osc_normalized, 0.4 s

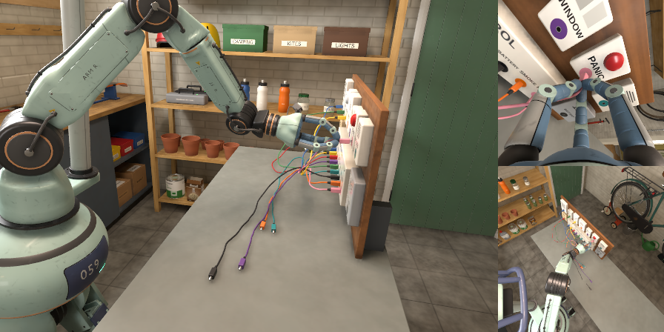R 608 304 231, 99 -2 -16, 6 -86 50, 1, tips 0 -7 146, 8 6 147, -7 5 146. Base. Camera 563 -560 477, -19 91 -36, 98 21 3

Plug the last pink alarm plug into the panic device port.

[0.050, -0.001, 0.002, 0.000, 0.000, 0.000, 0.56, 0.000, 0.000, 0.000, 0.000, 0.000, 0.000, 0.000, 0.000, 0.000, 0.000, 0.000, 0.000]
